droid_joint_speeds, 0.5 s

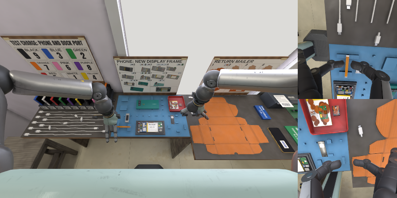R joints 91 48 -117 109 -64 -8 -120, 466 -258 79, 1 1 -100, -1 -100 -1, 27, tips 0 -23 129, 23 102 129, 0 21 131, -23 103 129. L joints 90 41 -123 114 -59 -13 -21, 418 211 45, -1 0 -100, 100 -1 -1, 13, tips 0 17 129, 23 -103 129, 0 -14 131, -23 -101 131. Torso joints 809. Base. Head 0 54. Camera 129 0 724, 59 0 -81, 0 -100 0

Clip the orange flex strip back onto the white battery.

[0.00, 0.00, 0.00, 0.00, 0.00, 0.00, 0.00, 0.79, 0.000, 0.000, 0.000, 0.000, 0.000, 0.000, 0.000, 0.000, 0.000, 0.000, 0.000, 0.000, -0.04, -0.01, -0.01, -0.04, 0.03, -0.02, -0.03, 0.89, 0.000, 0.000, 0.000, 0.000, 0.000, 0.000, 0.000, 0.000, 0.000, 0.000, 0.000, 0.000, -0.001, 0.000, 0.000, 0.000, 0.00, 0.00]
